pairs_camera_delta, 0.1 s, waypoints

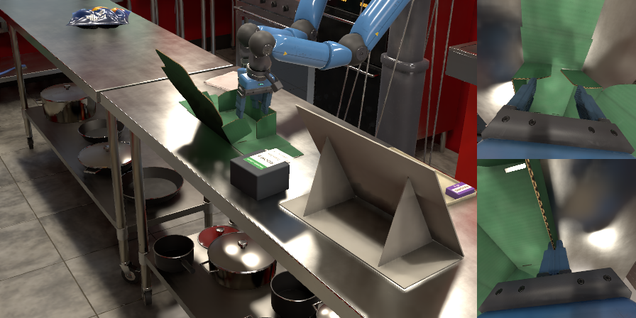R 61 -177 2078, 12 96 25, 88 -22 42, 3. L 42 -145 1932, -11 80 59, -89 19 -42, 75. Base. Camera 1801, 0 -90 -44

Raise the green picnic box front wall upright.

R: position x=-4 y=+2 z=-2 rotation rx=-0.5 ry=+0.7 rz=+1.0 grip=-3 | L: position x=+0 y=+18 z=+13 rotation rx=+1.3 ry=+1.2 rz=-1.8 grip=-17 | base forward=+0 left=+0 turn_left=-0.1
